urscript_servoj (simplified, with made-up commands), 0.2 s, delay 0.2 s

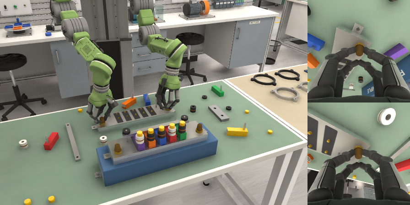R joints -20 6 58 22 36 -121 110, 499 -71 55, -16 -15 -98, 66 -75 1, 13, tips 19 -15 146, 18 14 146, -18 5 146, -18 -5 146. L joints 11 -21 48 74 52 -118 -115, 463 220 55, 12 -18 -98, 83 56 0, 14, tips 19 16 147, 18 -14 146, -18 -5 146, -18 5 146. Torso joints 780. Base. Camera 1433 -18 680, -84 16 -52, 19 98 0
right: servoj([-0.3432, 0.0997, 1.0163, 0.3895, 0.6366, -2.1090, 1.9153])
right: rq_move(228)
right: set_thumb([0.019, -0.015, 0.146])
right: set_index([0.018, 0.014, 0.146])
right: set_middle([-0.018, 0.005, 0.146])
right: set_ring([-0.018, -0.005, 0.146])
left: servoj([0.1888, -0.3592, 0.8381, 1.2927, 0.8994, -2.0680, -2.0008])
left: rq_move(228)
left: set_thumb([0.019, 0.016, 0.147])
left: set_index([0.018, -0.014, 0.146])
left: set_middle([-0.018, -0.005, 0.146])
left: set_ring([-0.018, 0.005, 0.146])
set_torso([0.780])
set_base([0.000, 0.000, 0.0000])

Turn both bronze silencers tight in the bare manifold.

right: servoj([-0.2818, 0.1129, 1.1123, 0.2128, 0.7436, -2.0183, 2.5730])
right: rq_move(255)
right: set_thumb([0.019, -0.003, 0.141])
right: set_index([0.018, -0.003, 0.139])
right: set_middle([-0.018, -0.012, 0.137])
right: set_ring([-0.018, 0.012, 0.137])
left: servoj([0.1930, -0.2428, 0.7940, 1.2092, 1.0590, -2.3109, -2.6129])
left: rq_move(255)
left: set_thumb([0.019, 0.002, 0.141])
left: set_index([0.019, 0.005, 0.138])
left: set_middle([-0.018, 0.012, 0.137])
left: set_ring([-0.018, -0.012, 0.137])
set_base([0.000, 0.000, 0.0002])
